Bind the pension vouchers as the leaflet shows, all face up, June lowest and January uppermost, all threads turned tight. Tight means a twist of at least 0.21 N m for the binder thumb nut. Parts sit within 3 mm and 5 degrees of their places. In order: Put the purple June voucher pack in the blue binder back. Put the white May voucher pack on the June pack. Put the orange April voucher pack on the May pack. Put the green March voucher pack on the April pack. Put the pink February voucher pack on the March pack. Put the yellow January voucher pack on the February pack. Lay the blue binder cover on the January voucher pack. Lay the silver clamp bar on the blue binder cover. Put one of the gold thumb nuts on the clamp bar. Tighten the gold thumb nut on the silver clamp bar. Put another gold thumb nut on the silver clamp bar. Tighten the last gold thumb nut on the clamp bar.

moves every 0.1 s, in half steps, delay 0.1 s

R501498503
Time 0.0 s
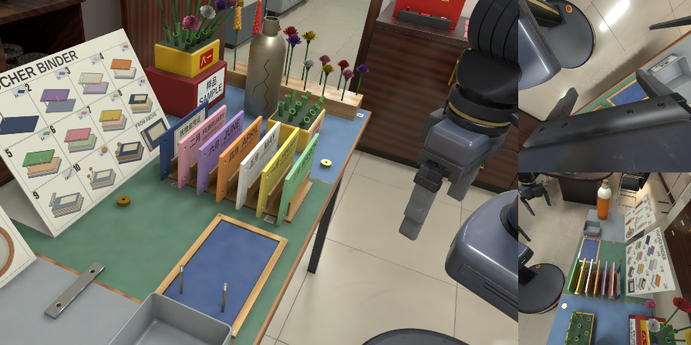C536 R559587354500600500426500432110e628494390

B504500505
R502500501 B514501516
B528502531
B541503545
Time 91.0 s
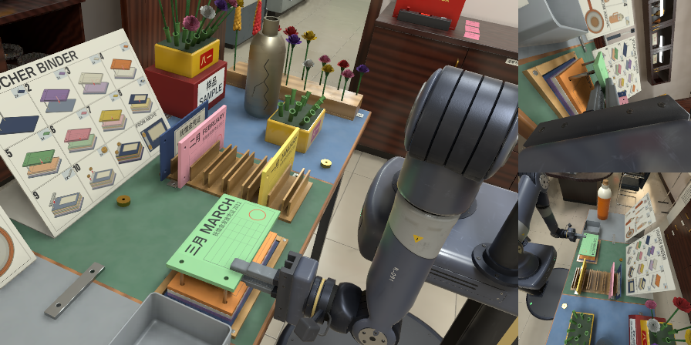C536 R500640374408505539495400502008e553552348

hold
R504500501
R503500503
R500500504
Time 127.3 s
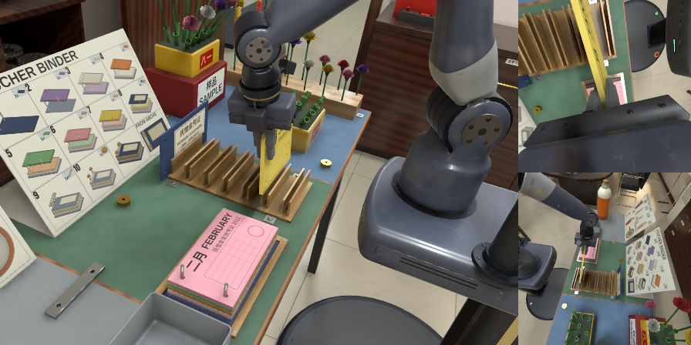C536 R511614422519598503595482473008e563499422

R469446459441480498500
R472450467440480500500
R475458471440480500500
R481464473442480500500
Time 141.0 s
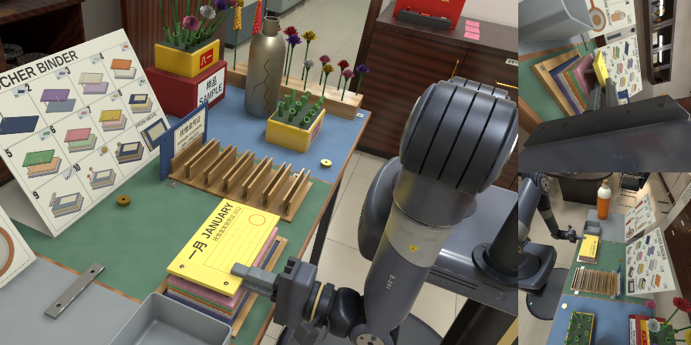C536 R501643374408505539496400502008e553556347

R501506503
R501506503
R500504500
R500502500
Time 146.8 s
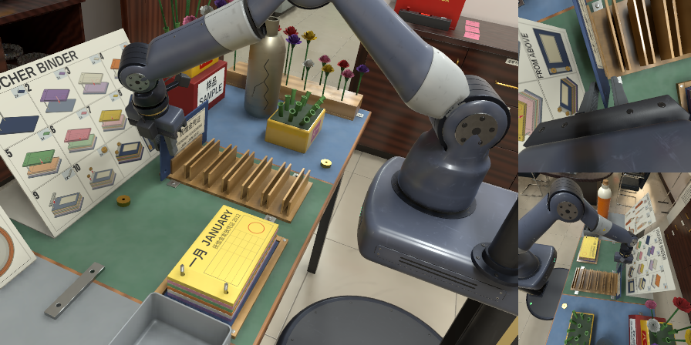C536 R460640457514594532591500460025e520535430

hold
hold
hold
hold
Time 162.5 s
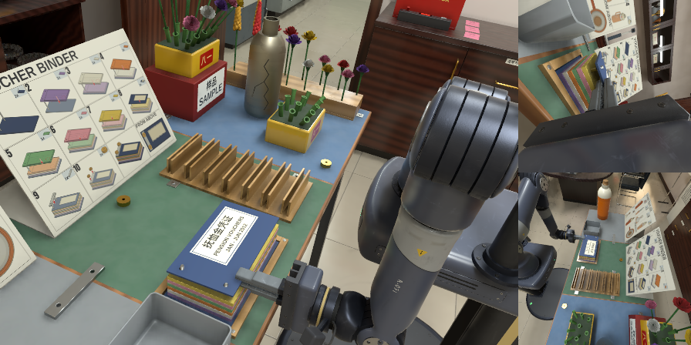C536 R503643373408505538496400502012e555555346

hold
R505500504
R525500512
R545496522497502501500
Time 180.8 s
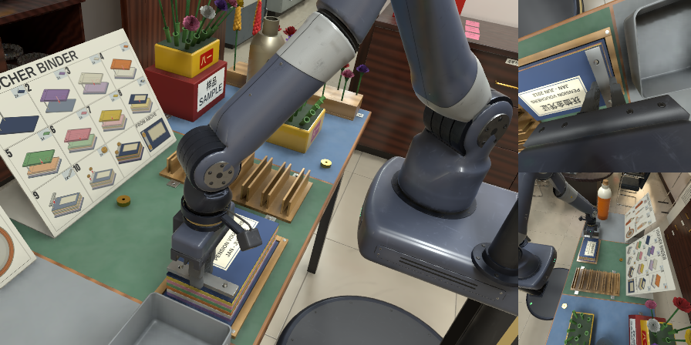C536 R488644371499600500460500408021e538520393

R503498499
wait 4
R502498501
hold
R502500501
R502502501
R502506501
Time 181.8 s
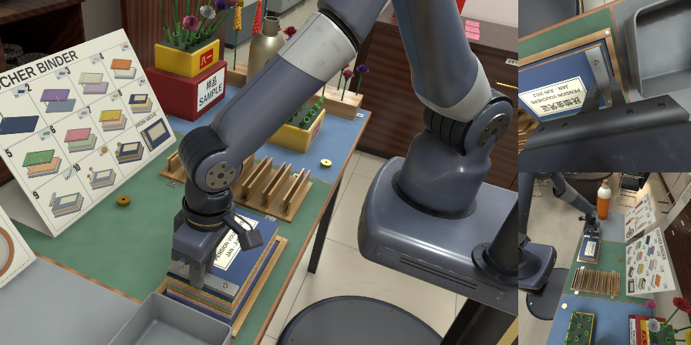C536 R488644371498600500460500408021e538520393

R502508501
R502512501
R502512501
R502498501500500500500
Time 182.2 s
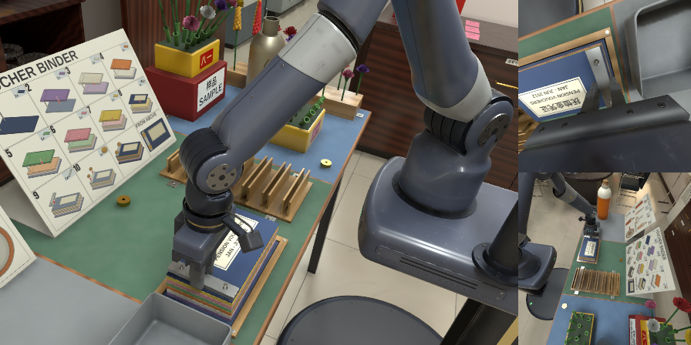C536 R488644371498600500460500408021e538520393

hold
hold
hold
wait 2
R501498503498500499500
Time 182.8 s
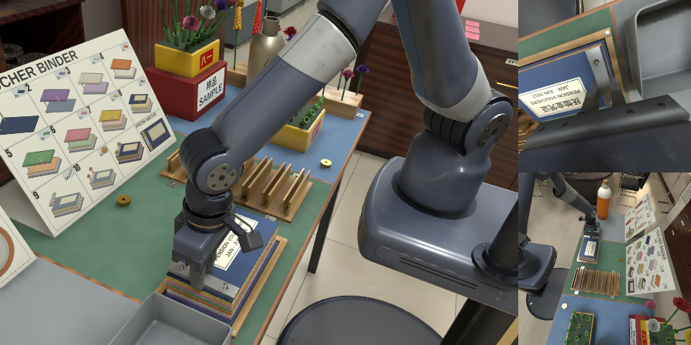C536 R488644371498600501460500408021e538520393

hold
R501498503497500497500
hold
hold
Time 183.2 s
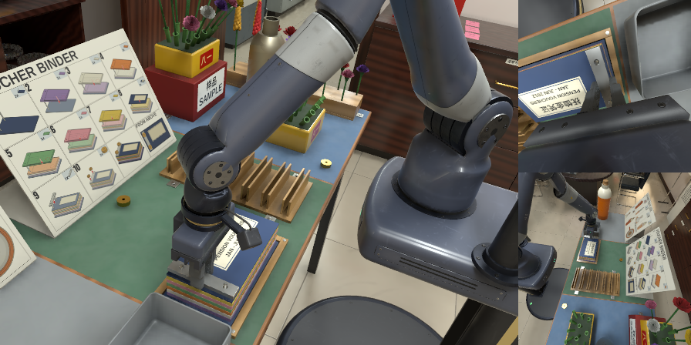C536 R488644371500600499460499408021e538520394

R502500501
R502502501
R502504501
R502504501
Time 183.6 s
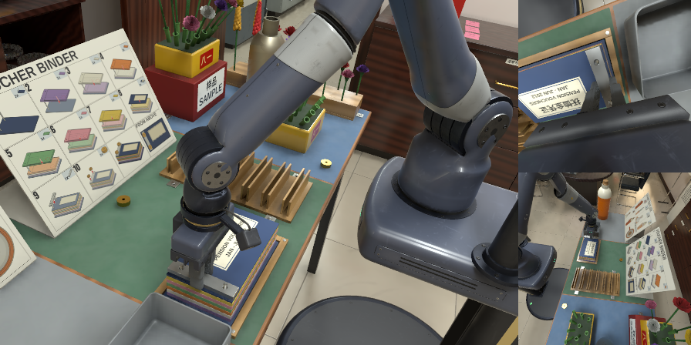C536 R488645371500600499460499408021e537520394

R502506501
R502508501
R502498501500500500500
hold
hold
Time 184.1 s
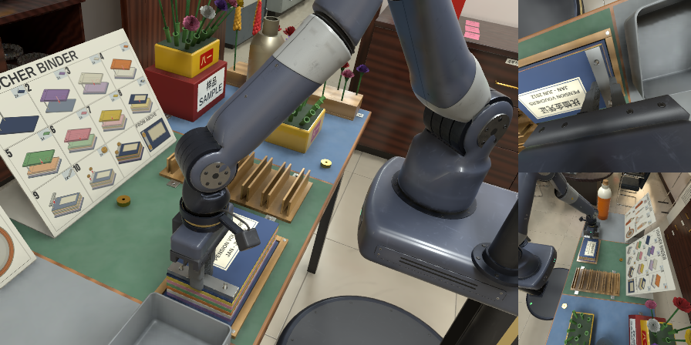C536 R488645371501600499460499408021e537521394

hold
hold
hold
R502498501500500500510
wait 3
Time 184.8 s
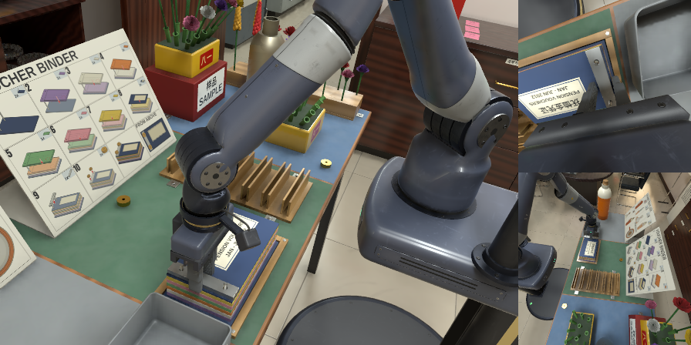C536 R488645371501600499460499408031e537521394

hold
R501486503
R503464503
R513458520498496499500
R532468549494488493500
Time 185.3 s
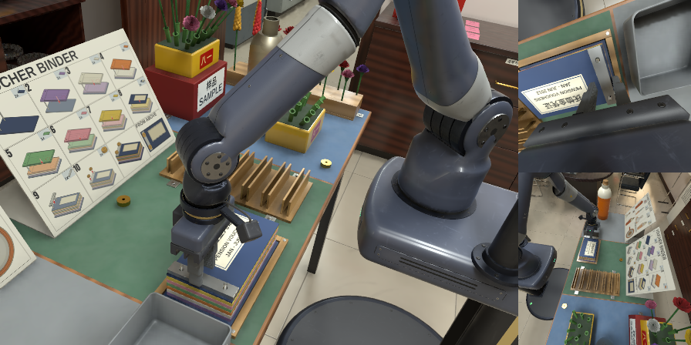C536 R489639373501600498461499408031e540517396

R546484574489482489500
R553496593485480490500
R557502600481478493500
R555504600481478499503
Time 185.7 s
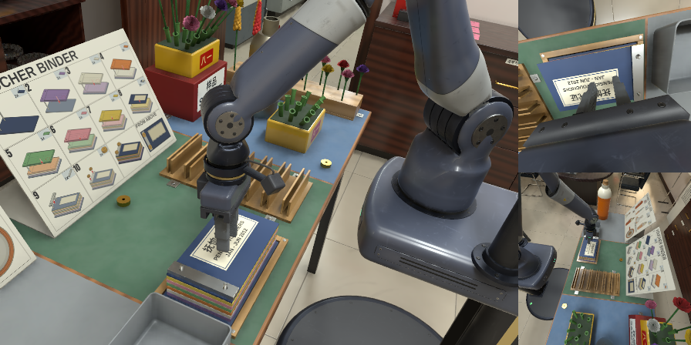C536 R500638392509599488475491404031e544511409

R552504601483478504500
R552502601484480509503
R552502601487482512500
R554504601490482513503
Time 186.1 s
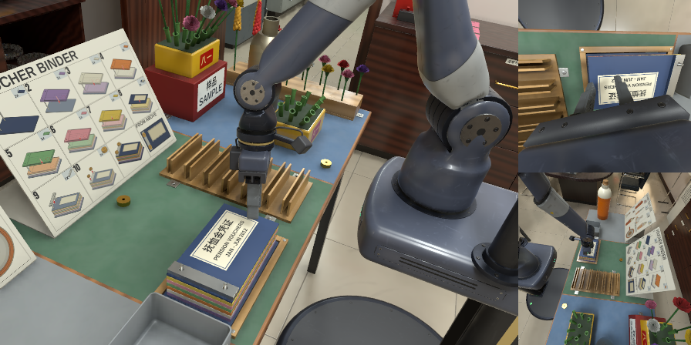C536 R512638414505597477491477403037e548507425

R555506600492482514500
R558508601494484515503
R560508597498486516500
R564508597500486517503
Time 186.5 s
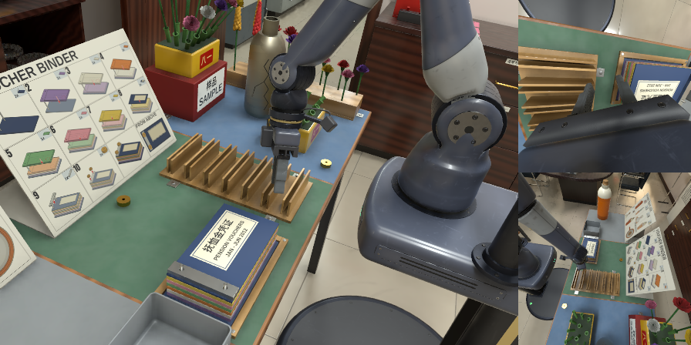C536 R524640436497596472505472404043e555505440

R568508594500488517500
R569508592501488518503
R568508588505488519500
R568506588507490520500
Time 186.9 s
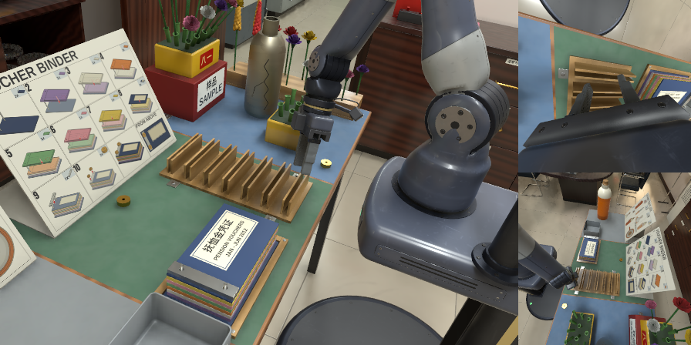C536 R540642457485595472517474405049e565505455

R567504590511492520500
R568504594517492522500
R566504589520494519500
R560504582522496515500
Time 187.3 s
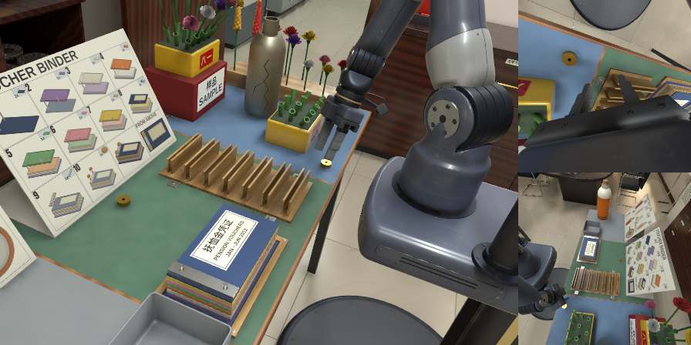C536 R555642476472594481525488404049e580506466

R549510567520496510500
R536518549515498506500
R520516530510498502500
R508506512
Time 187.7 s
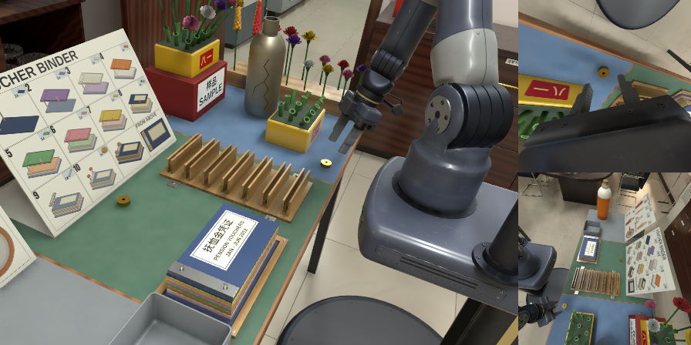C536 R563645487466594490528500404049e587508472

hold
hold
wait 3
R498500499
R496500499
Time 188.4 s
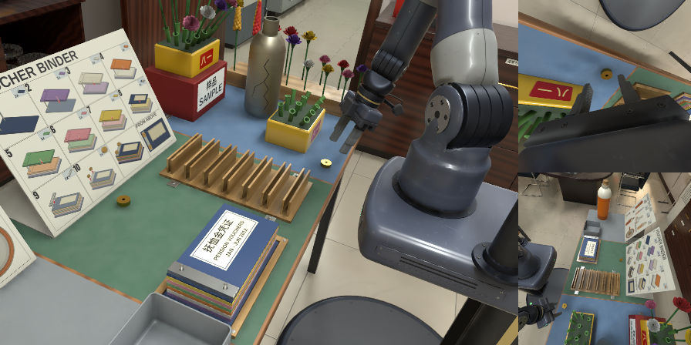C536 R563645488467594491528500404049e587508472

hold
hold
R499502497500500500496
R491512494
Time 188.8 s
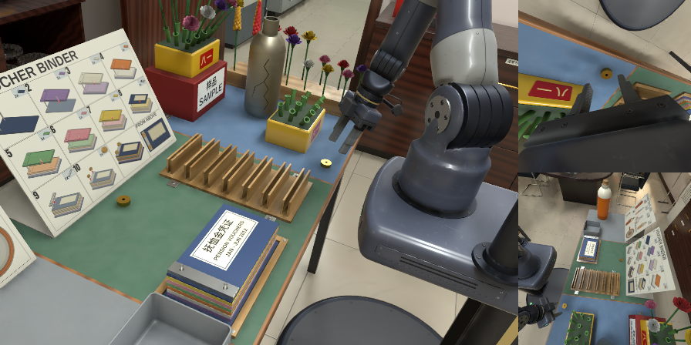C536 R563646487467594491528500404049e586508472

R481524493500500500492
R475534492
R476536490
R485534494
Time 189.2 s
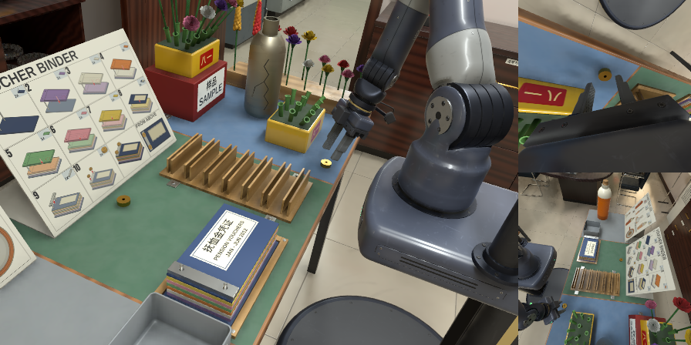C536 R558653486467594491528500404041e581514478

R494532498
R500526500
R500518500
R500510500
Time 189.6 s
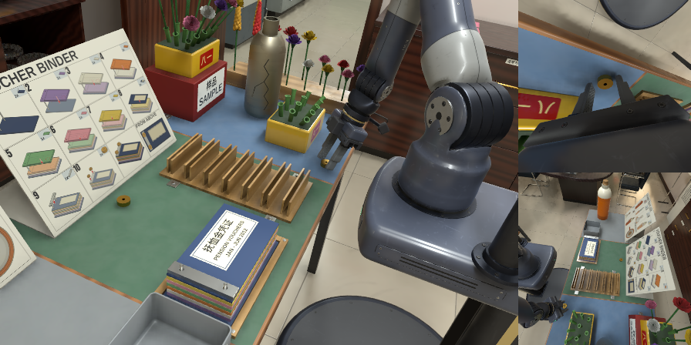C536 R557659485467594491528500404041e578519483

hold
hold
hold
R501498498500500500460
hold
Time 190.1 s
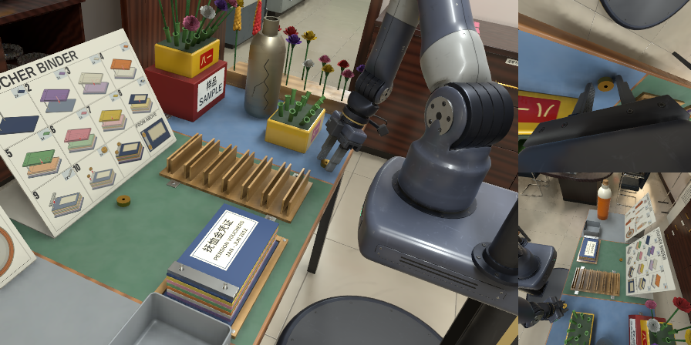C536 R557659485467594491528500404038e578519484

R500500500
hold
hold
hold
R499490497
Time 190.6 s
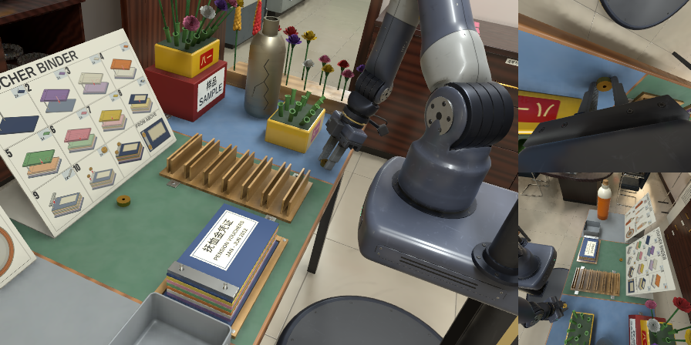C536 R557659485467594491528500404027e578519484

R497472492498500499500
R488460476494500498500
R476458452490500492500
R469464433488502487500
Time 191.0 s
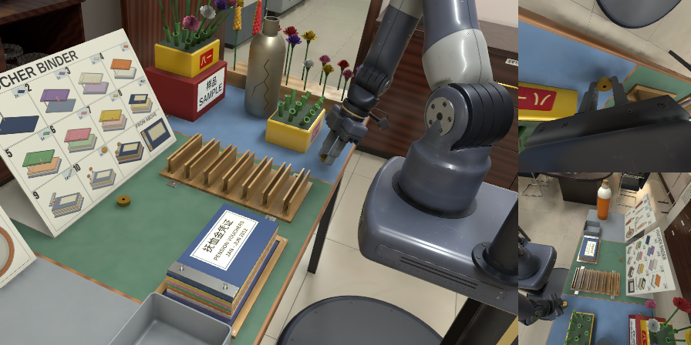C536 R554651480470594487528496404027e576512475

R464468423487502484500
R462472422490504483500
R463478425492504482500
R463480425494506483500
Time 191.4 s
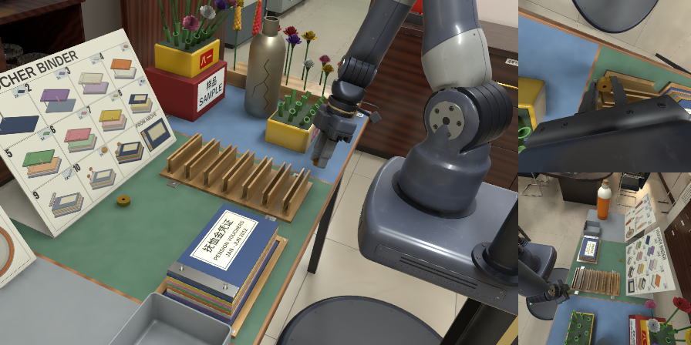C536 R546645463482597481524486404027e567506459

R463482427498508484500
R458482427502510486500
R456484426502512486500
R454486426503512488500
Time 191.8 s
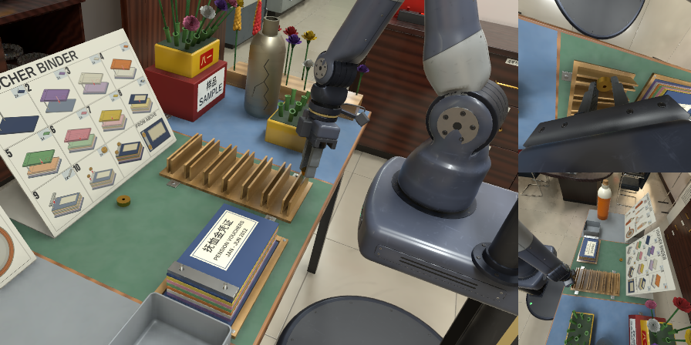C536 R536642447493598482516484403027e561503444

R453486423504514491500
R453486419506516491500
R454486417507516494500
R457486414506518496500
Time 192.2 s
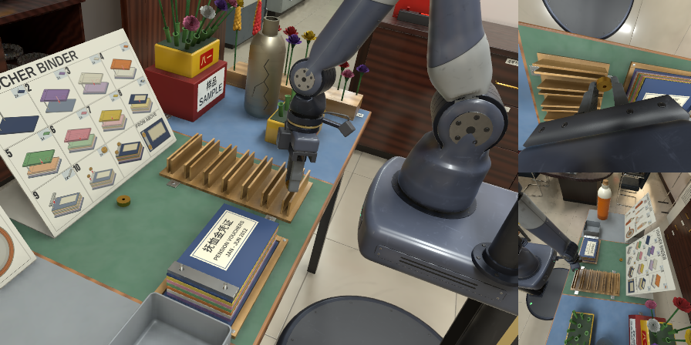C536 R526639428498599488504488401027e558502429

R460486413508518497500
R463486414509518499500
R468486414508520501500
R469486416509520504500
